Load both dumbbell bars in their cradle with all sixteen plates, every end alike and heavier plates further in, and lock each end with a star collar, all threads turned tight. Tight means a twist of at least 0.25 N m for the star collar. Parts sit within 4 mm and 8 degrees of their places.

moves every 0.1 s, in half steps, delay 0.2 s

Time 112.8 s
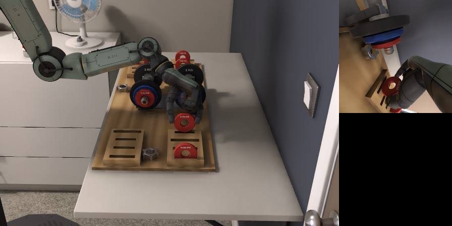C529 R515661543498574432600501498041t520513649i520595650m508552580r487550571e400630578

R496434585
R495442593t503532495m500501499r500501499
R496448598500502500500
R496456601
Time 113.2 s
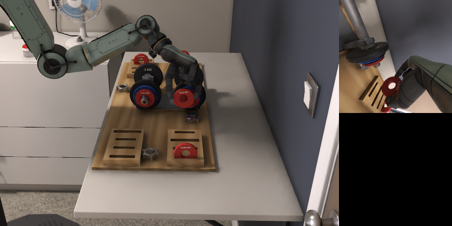C529 R514645557500573432600499499041t520513649i520594650m508553577r487551568e403629582

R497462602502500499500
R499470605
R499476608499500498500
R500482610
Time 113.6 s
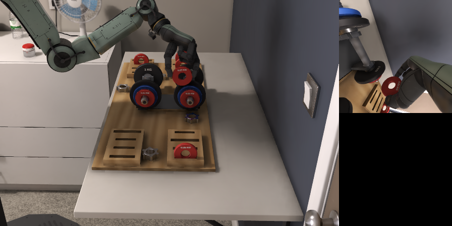C529 R513635579501573432600498499042t521513649i520594650m508554576r487552568e407626590

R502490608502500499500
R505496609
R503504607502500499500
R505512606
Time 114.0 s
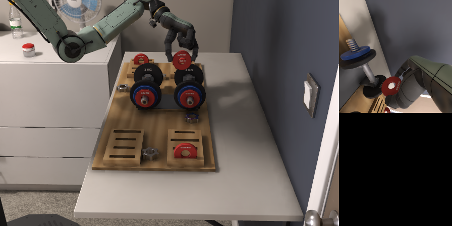C529 R513632603502573431600496499042t521513649i520594650m508554576r487552568e412621602

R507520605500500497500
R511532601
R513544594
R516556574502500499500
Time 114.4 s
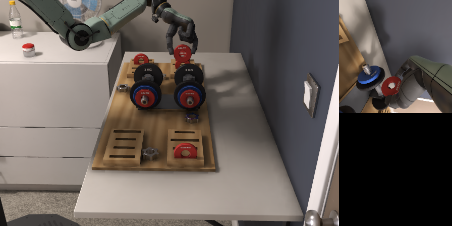C529 R514634624502573431600495498042t521513649i520594650m508554576r487552568e417614614

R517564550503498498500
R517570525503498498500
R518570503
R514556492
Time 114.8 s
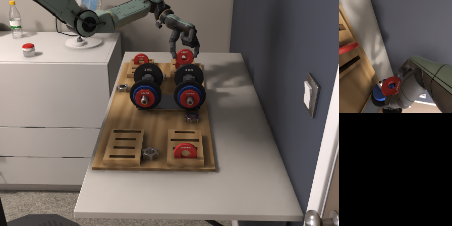C529 R518647644503572431600494498042t521513649i520594650m508554576r487552568e421606624

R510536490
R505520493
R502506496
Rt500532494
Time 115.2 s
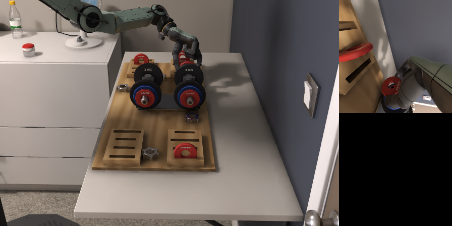C529 R521658644503572431600493498042t521513649i520594650m508554576r487552568e424603626

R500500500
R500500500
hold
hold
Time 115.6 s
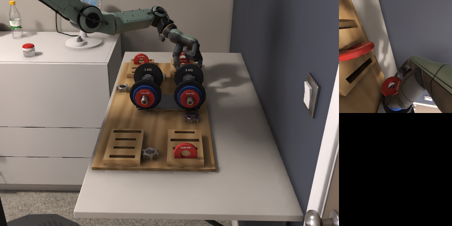C529 R521660644504573432600493498042t520514649i520595650m508554576r487552568e424603625

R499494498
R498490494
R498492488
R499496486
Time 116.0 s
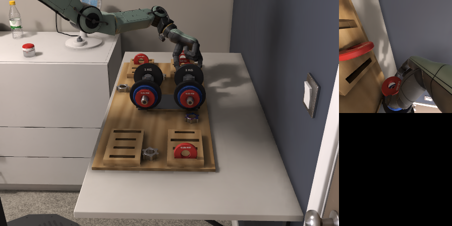C529 R521660643504573432600493498041t520514649i520595650m508554576r487552568e424603625

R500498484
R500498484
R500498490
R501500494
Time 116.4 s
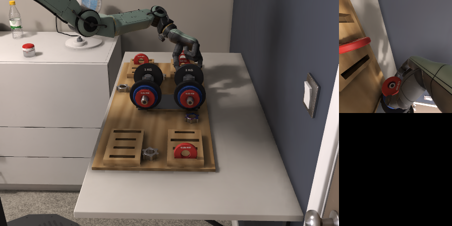C529 R521659641504573432600493498042t520514649i520595650m508554576r487552568e423606623

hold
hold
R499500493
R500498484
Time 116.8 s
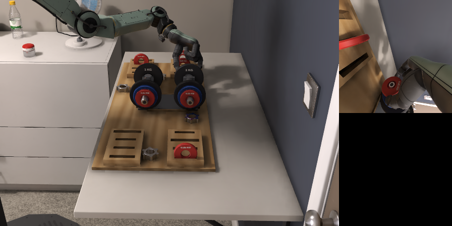C529 R521659639504573432600493498042t520514649i520595650m508554576r487552568e422607622

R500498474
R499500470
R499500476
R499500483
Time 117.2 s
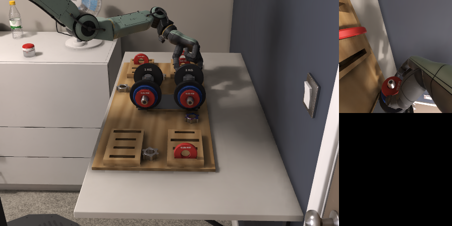C529 R521659636504573432600493498041t520514649i520595650m508554576r487552568e421609619

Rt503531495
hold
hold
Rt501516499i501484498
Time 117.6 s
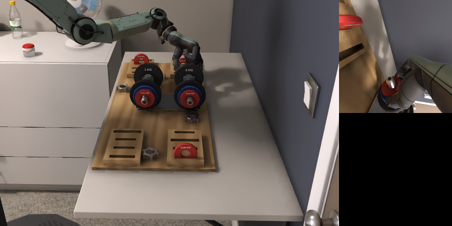C529 R521659632504573432600493498041t520514649i520595650m508554576r487552568e420611617

Rt499500500i500500501
Ri500501500
R500498503t499500500
Rt500500499i500500499
R501498504t500499500i500501500
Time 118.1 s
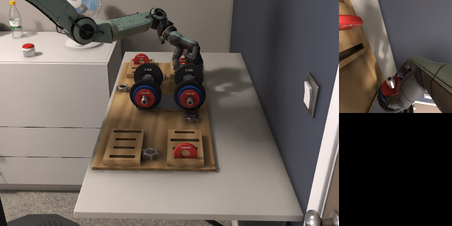C529 R521659632504573432600493498044t520512649i520596651m508554576r487552568e420611617

R500494513t500496500i500505500m500500501r500500501
R500488526502500499500t500493500i500509500m500499506r500498505
R498484540508500501500m500498509r500497508
R497484551517500502500t500497500m500498509r500497508
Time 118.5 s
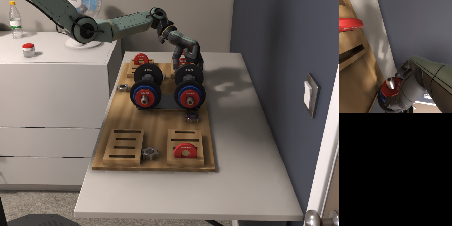C529 R521658634504573432600493498047t519510649i520599650m508554576r487552568e420610618

R496486557527498502500m500500507r500499506
R495490552534498501500t500501500r500500504
R496494547534500501500
R495498542535500503500m500500501
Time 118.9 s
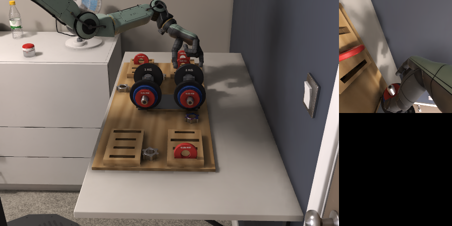C529 R521655645504581441600494498055t519505648i520606650m508552587r487548577e421608621

R496500539537498501500r500500501
R496502537537498501500m500500501
R496502537535498503500
R496504534534500501500
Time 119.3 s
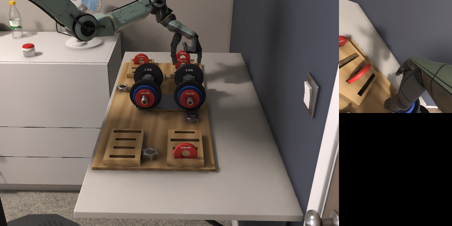C529 R520655656503594465600495497055t519506648i520606650m508553589r487548579e420610619

R496506531536500500500
R494510531535498503500
R495510529535498503500
R497512528537498501500
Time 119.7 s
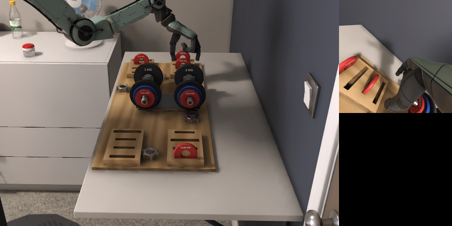C529 R519657665503600491600497497055t519506648i520606650m508553590r487548580e419613615

R496516527534500501500
R494516525531500501500
R495518519524498501500
R497520512516500500500
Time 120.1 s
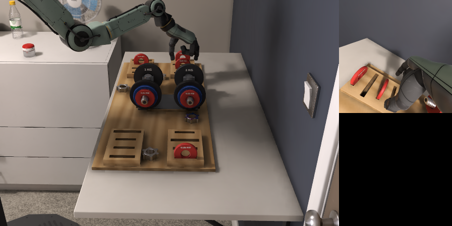C529 R518659673501598518600499498055t519506648i520606650m508553590r487548580e416616611

R499528508510500500500
R499534506
R500534503
R498526501
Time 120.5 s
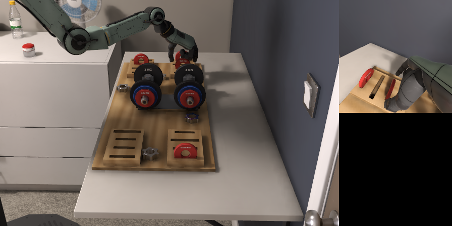C529 R517664677501595531600500498055t519506648i520606650m508553590r487548580e415618608

R500514500
R500504500
hold
hold
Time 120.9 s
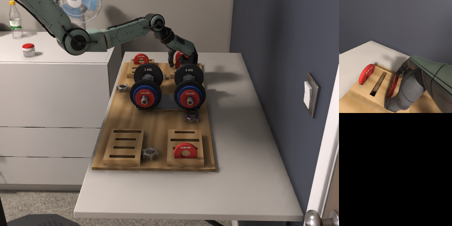C529 R517670677500595531600500499055t519506648i520606650m508553590r487548580e414618608

Rt500505500i499497500
Rt500506500i499495500
Rt500506500i500495500
Rt500505500i500495500
Rt500505500i500495500
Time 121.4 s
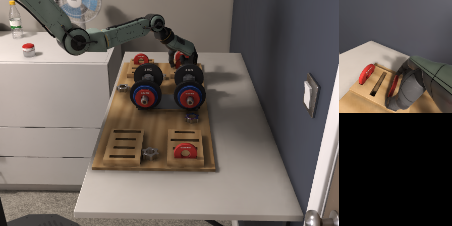C529 R517670677501595531600500498048t519510648i519603650m508553590r487548580e414618608

Rt500499500i500495500
Rt500499500i500495500
Rt500506500i501495500
Rt501519499i502485499m500500497r500500497
